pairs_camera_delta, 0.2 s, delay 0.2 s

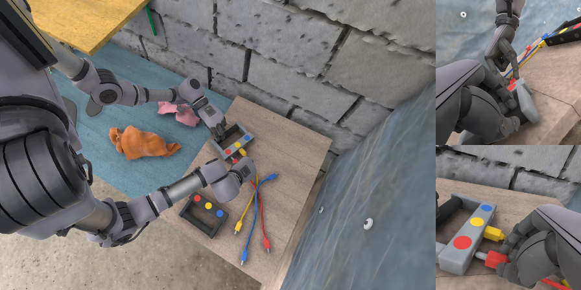R 82 77 938, -10 7 99, 83 -55 12, 10, tips 15 34 124, 22 62 126, 5 58 124, -12 43 56, -28 40 51. L -5 -34 986, 29 68 67, -55 -46 70, 12, tips 15 -36 124, 22 -62 125, 5 -64 126, -11 -40 63, -27 -38 57. Base. Camera 917, -2 -41 -91

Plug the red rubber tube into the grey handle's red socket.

R: position x=-12 y=-10 z=+4 rotation rx=+0.3 ry=-0.2 rz=+0.6 grip=-10 thumb thumb_x=+2 thumb_y=+21 thumb_z=-7 index index_x=-1 index_y=-13 index_z=-4 middle middle_x=+0 middle_y=-6 middle_z=-2 ring ring_x=+0 ring_y=+0 ring_z=+0 little little_x=+0 little_y=+0 little_z=+0 | L: position x=-2 y=+6 z=+10 rotation rx=+0.9 ry=-0.8 rz=+0.2 grip=-12 thumb thumb_x=+0 thumb_y=-3 thumb_z=+0 index index_x=+0 index_y=+3 index_z=-1 middle middle_x=+0 middle_y=+6 middle_z=-2 ring ring_x=+0 ring_y=+0 ring_z=+0 little little_x=+0 little_y=+0 little_z=+0 | base forward=+0 left=+0 turn_left=+0.0
